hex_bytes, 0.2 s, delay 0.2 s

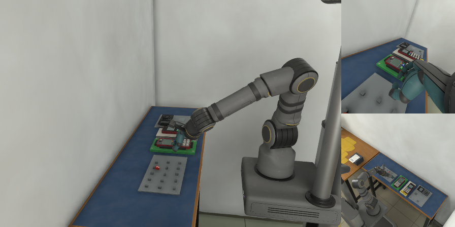R 9 492 957, -47 88 5, 8 -1 100, 7, tips 15 26 90, 15 53 91, 6 36 60. Base. Camera 538, 0 35 94, 100 0 0

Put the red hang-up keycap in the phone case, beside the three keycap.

7FF7268D18278D07E3EAE800800800800800800800800800800800800
